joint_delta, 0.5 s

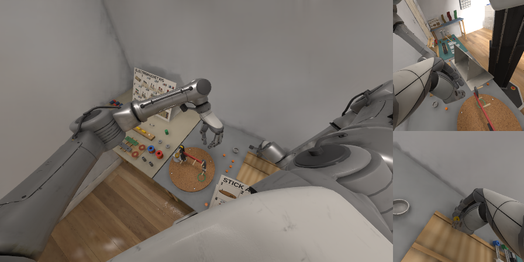R joints 32 86 -111 117 -7 -62 160, 320 -550 45, 0 0 -100, 55 -84 0, 7, tips 16 38 134, 26 62 136, 7 61 135, -11 44 63. L joints 77 1 -66 81 111 -87 -48, 390 -209 282, -18 26 -95, 83 56 -1, 10, tips 16 -37 134, 25 -64 135, 7 -64 135, -11 -65 131. Torso joints 866. Base. Head -24 52. Camera 124 -35 778, 56 -25 -79, -41 -91 0

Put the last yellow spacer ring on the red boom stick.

R502508502509502500495493t501512496i498492497m500495498r500503497 L500500500500500500500501t500500500i500500500m500500500r500500500 B500500500
